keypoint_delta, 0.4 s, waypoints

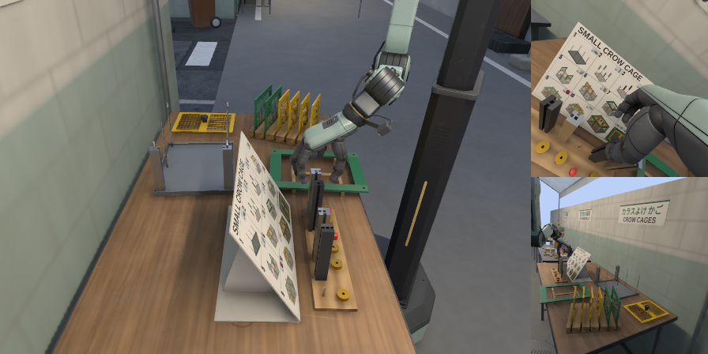R 148 519 801, -1 100 1, -100 -1 0, 56, tips 19 18 149, 31 93 150, 8 94 150, -13 48 80. Base. Camera 737, 1 55 84, 100 -3 0

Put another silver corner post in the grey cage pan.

R508515417502500498502500498t500500500i500500500m500500500r500500500 B500500500
